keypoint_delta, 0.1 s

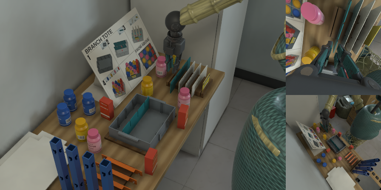R 124 1048 1346, -1 100 0, 88 1 -48, 17. Base. Camera 1187, -1 67 74, 100 1 0

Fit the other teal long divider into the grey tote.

R530498543500501501500501501
